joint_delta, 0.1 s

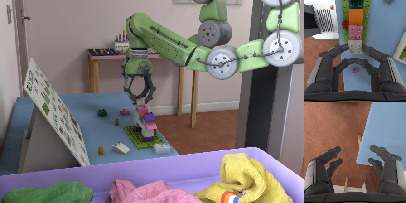R joints 62 -15 57 76 105 164 34, 261 -535 100, 0 0 -100, 98 17 0, 70, tips 18 -43 147, 18 44 147, -18 43 147, -18 -43 146. L joints -45 -10 68 55 118 150 -20, 386 -104 118, 0 0 -100, 100 -4 0, 25, tips 18 20 146, 18 -21 146, -18 -5 141, -18 5 140. Torso joints 637. Base. Camera 749 996 460, -34 -90 -29, -94 35 3

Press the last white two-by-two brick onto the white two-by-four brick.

R500499502499499501499499t500500500i500500500r500500500 L500498491506511486512485t500469484i500542476m500523486r500477486
